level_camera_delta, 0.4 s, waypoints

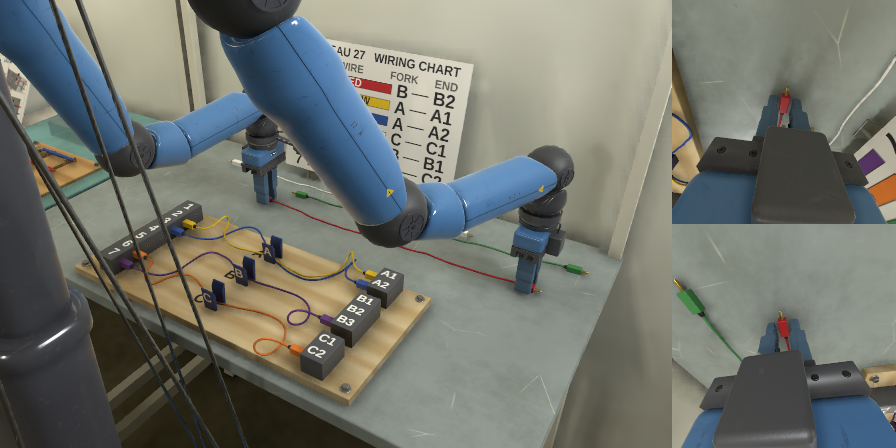R 335 668 876, 0 100 0, -55 0 -83, 20. L -157 668 1194, 0 100 0, 49 0 87, 20. Base. Camera 1534, 0 53 85, 100 0 0

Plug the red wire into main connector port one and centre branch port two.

R500502500500500500480 L500501500500500500480 B500500500
